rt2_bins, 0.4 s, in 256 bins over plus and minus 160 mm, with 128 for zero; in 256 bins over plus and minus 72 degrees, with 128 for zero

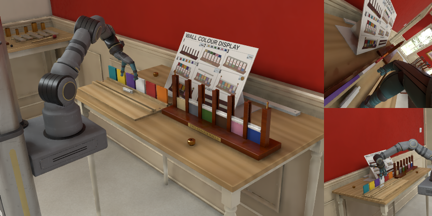R 486 204 879, -1 -3 -100, 17 -98 3, 79, tips 13 -7 104, 17 85 106, 3 85 105. Base. Camera -429 -1206 1461, 56 72 -41, 78 -63 -5

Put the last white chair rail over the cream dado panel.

0 126 141 111 128 128 122 5 128 128 128 128 128 128 128 128 128 128 128 128
